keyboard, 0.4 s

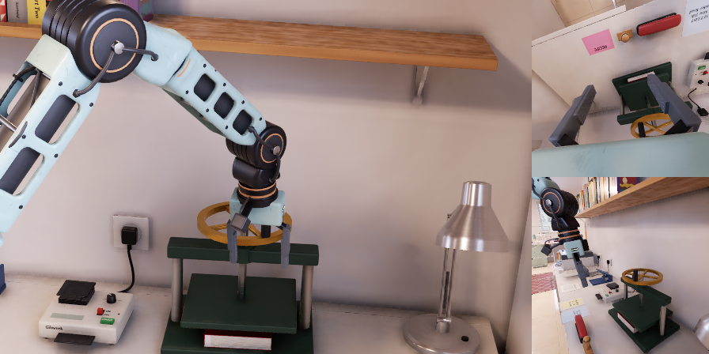R 21 691 1398, 6 99 15, -98 4 19, 80. Camera 1767, 2 36 93, 100 -5 0

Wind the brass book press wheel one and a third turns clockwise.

> a9 r5 w73 i14 e7 l5
